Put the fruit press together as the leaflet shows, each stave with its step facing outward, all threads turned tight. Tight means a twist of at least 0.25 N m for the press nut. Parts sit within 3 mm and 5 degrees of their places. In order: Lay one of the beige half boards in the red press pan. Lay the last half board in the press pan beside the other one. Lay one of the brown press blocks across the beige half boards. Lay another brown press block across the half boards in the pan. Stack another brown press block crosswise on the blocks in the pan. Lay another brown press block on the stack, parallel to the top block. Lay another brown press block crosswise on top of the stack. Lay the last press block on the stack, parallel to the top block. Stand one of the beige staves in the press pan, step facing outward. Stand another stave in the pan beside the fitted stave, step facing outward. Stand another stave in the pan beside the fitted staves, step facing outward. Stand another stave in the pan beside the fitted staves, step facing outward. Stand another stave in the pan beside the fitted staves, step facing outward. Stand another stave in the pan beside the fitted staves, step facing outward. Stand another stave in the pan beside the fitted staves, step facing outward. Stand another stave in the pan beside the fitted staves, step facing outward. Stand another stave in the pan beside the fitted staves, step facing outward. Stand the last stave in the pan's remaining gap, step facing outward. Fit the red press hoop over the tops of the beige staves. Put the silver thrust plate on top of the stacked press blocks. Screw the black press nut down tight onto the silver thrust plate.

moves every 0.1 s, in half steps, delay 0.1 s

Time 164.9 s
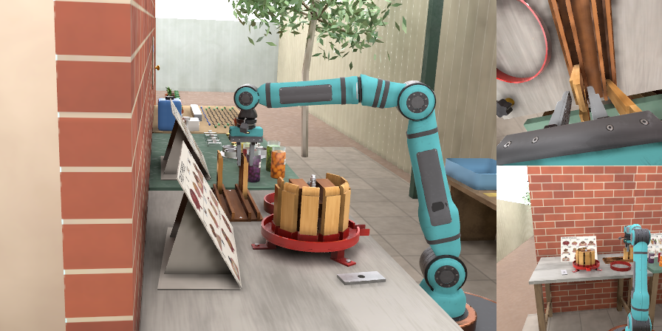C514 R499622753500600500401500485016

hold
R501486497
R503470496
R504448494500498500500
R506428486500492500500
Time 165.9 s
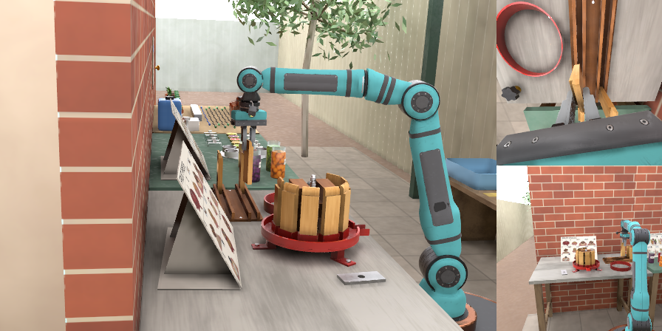C514 R502605739500600500411500455015

R530470383500420500500
R530478383498420501500
R530484383498420501500
R530488383498420501500
R529490381500420500500
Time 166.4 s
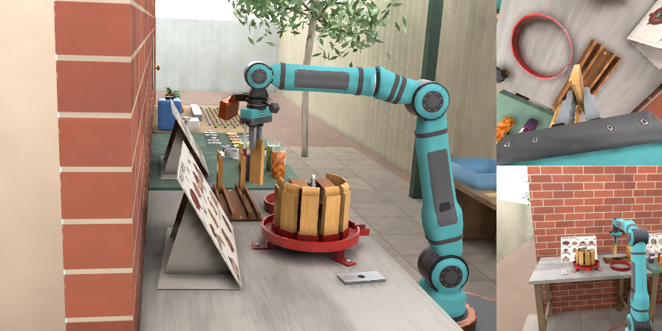C514 R508600716500600501450500414015

R531492381500420500500
R529494381500420500500
R530496383497420499500
R530498383497420499500
R530500383497420499500
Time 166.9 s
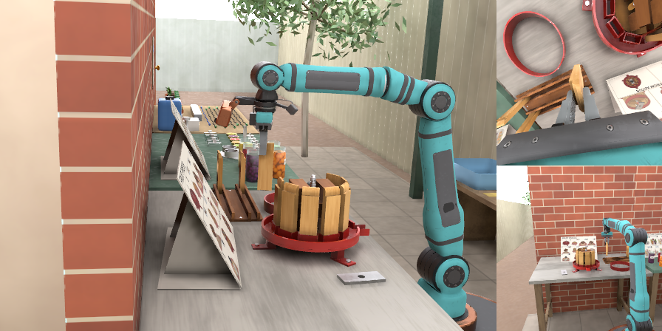C514 R514599691500600501505501400015

R530500383500420500500
R529502386500420500500
R529502386500420500500
R529504386499420498500
R528506389499420498500
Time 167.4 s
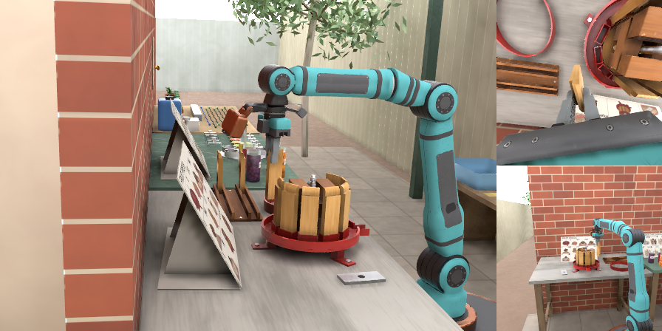C514 R519600670499600501554501416015

R525510397499426498500
R523514411498434501500
R517516434498450501500
R513518458498466501500
hold
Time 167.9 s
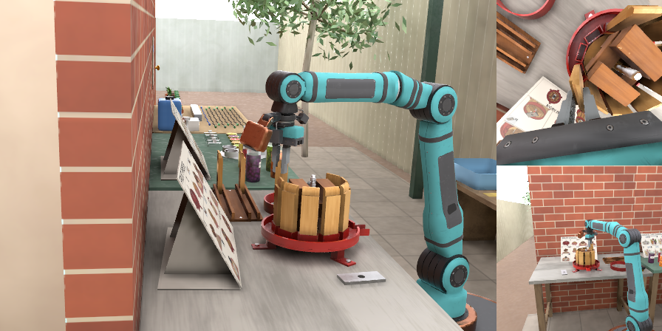C514 R524603651499600501587501452015

hold
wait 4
R502498504
R501498506
hold
hold
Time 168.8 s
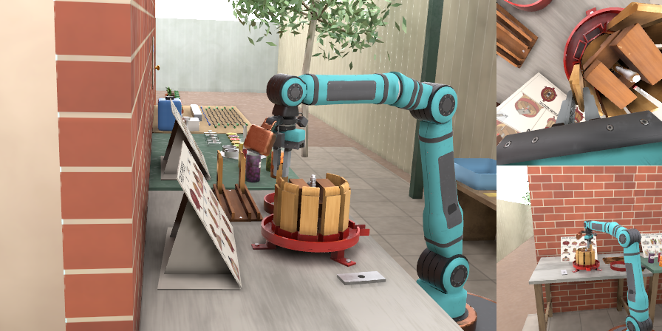C514 R525604650499600500589501454015

hold
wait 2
R504500503
R504502503
R504506503
R501510502
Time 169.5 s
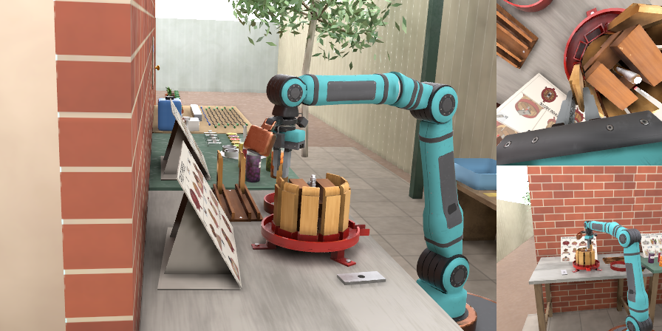C514 R525605650499600500589501454015

R501512502
R501512502
R501512502
R501512502
R501512502
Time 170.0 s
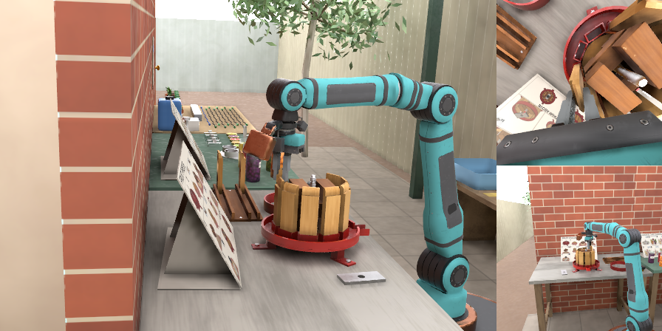C514 R525608650499600500589501454015

R504512503
R504512503
R504512503
R501512502
R501512502
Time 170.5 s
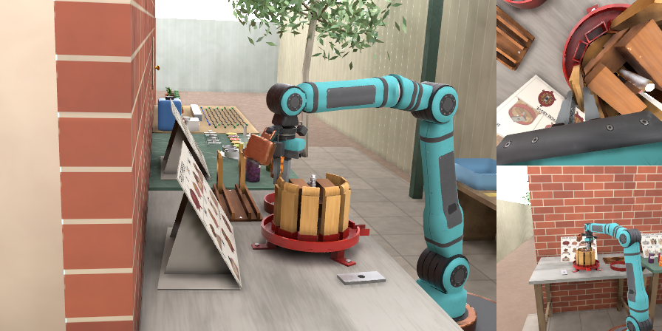C514 R525611650499600500589501454015

R501510502
R501506502
hold
hold
hold
R501500502500500500510
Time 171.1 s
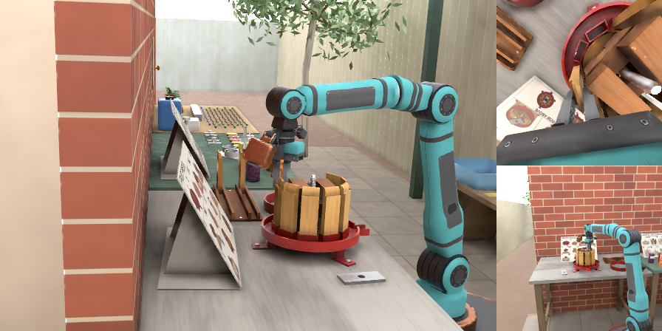C514 R525613650499600500589501454015

R499500503500500500506
R502496504
R502486504
R502470504
R501444502
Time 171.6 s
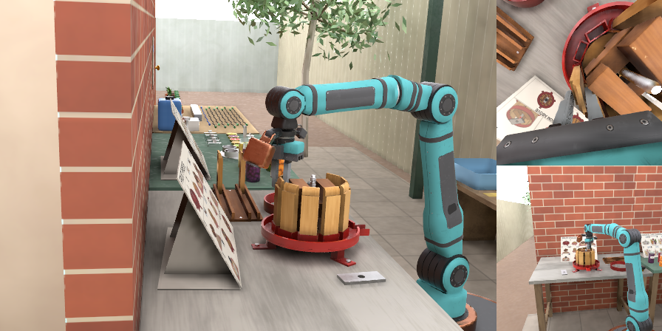C514 R524611650499600500589501454021

R501418502
R500388509500504500500
R498372519500508500521
R493378537500518500500
R489400556500530500500
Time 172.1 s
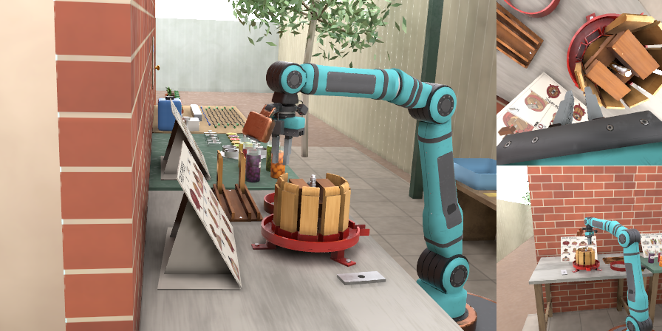C514 R524591652499600500587501450042

R482436582500544500500
R475468603500556500500
R470506621500566500500
R468532631500572500500
R467550634500576500500
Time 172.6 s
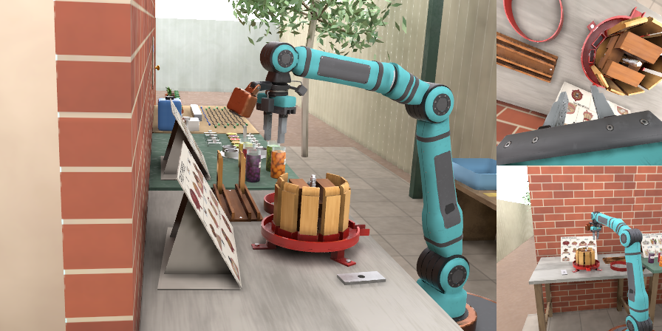C514 R518585672500600500561500421042

R465556635500576500500
R460556633500576500500
R457550632500578500500
R455542631501578502500
R453536627503578501500
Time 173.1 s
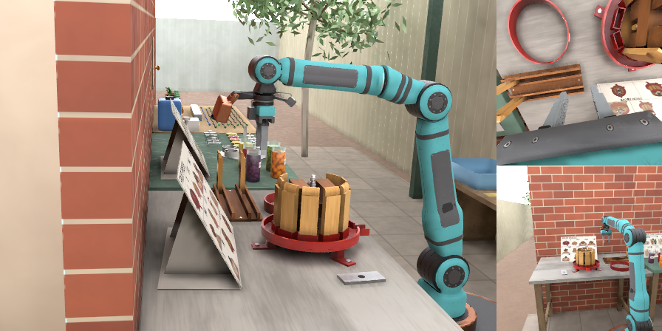C514 R509596699500600499511499401042

R451528624503578501500
R448522623502578499500
R447516619500580500500
R446512617501580502500
R445508616503580501500
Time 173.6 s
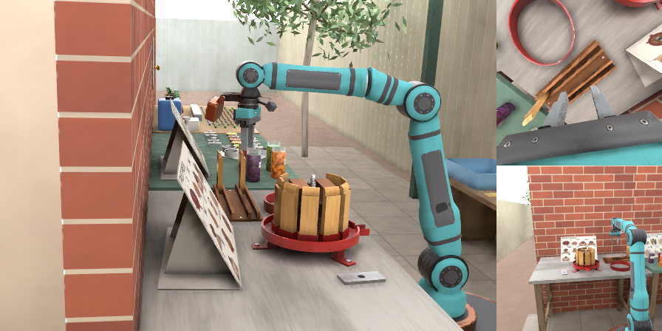C514 R499601722500600499461499408042

R442504615503578501500
R441504613502578499500
R441506613500578500500
R441510613500578500500
R444516609503576501500
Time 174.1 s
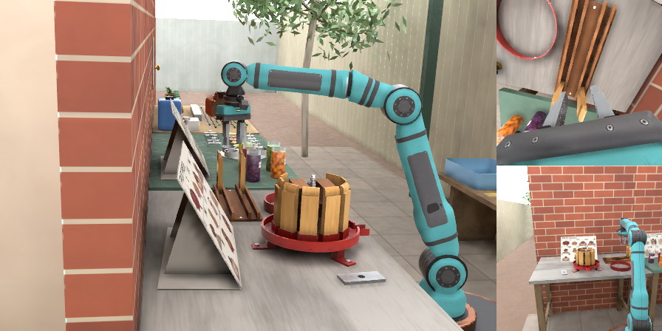C514 R487602745500600499418500443042

R450524598502568499500
R459532580502558499500
R473534555500540500500
R484530532501522502500
R495518513501510502500
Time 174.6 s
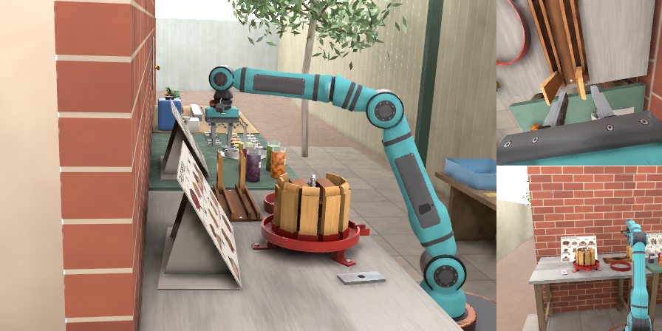C514 R477609763500600499401500483042

hold
hold
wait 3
R503498496
R504496494
hold
